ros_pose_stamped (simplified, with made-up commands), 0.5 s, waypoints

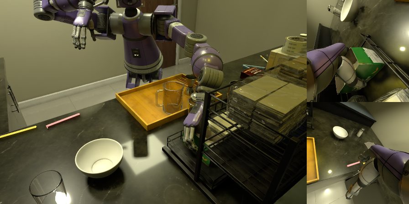R 415 -103 291, 0 0 -100, 100 0 0, 96, tips 15 -12 123, 21 106 124, 4 106 125, -13 107 122. L 713 426 55, 26 38 -89, -68 72 10, 62, tips 15 -9 125, 21 -87 126, 4 -85 125, -12 -84 122. Camera 1270 393 560, -82 -19 -53, -22 98 -2
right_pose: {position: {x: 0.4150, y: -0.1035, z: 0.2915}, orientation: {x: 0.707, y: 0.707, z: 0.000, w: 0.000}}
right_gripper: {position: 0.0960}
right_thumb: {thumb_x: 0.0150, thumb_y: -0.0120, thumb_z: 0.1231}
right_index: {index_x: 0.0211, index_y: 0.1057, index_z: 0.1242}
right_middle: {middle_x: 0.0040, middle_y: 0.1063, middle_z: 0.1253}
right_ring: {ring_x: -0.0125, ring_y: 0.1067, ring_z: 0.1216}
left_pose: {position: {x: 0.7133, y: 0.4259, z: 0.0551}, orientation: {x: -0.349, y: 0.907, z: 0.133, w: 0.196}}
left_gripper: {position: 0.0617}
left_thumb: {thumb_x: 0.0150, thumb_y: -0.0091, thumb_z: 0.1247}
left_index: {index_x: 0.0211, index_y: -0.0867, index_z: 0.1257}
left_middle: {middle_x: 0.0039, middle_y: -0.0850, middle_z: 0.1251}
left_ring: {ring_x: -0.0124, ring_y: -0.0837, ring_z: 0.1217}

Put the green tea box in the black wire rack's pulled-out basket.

right_pose: {position: {x: 0.4147, y: -0.1037, z: 0.2915}, orientation: {x: 0.707, y: 0.707, z: 0.000, w: 0.000}}
left_pose: {position: {x: 0.7133, y: 0.4259, z: 0.0521}, orientation: {x: -0.348, y: 0.907, z: 0.133, w: 0.197}}
left_gripper: {position: 0.0688}
left_thumb: {thumb_x: 0.0146, thumb_y: -0.0059, thumb_z: 0.1246}
left_index: {index_x: 0.0211, index_y: -0.0908, index_z: 0.1257}
left_middle: {middle_x: 0.0039, middle_y: -0.0892, middle_z: 0.1252}
left_ring: {ring_x: -0.0125, ring_y: -0.0878, ring_z: 0.1217}
